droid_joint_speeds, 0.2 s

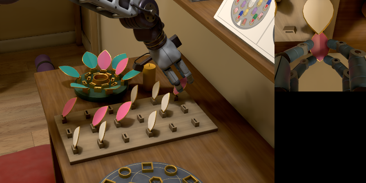R joints 71 37 85 -20 30 -56, 527 -718 69, 0 -51 -86, 100 0 0, 24, tips 19 -19 147, 18 21 147, -18 14 146, -18 -15 146. Torso joints 198. Base. Camera -420 -248 678, 80 -29 -52, -34 -94 0

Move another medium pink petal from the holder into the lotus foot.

[-0.04, -0.14, 0.23, -0.42, -0.26, 0.41, 0.92, 0.000, 0.000, 0.000, 0.000, 0.000, 0.000, 0.000, 0.000, 0.000, 0.000, 0.000, 0.000, 0.000, 0.000, 0.000, 0.00]
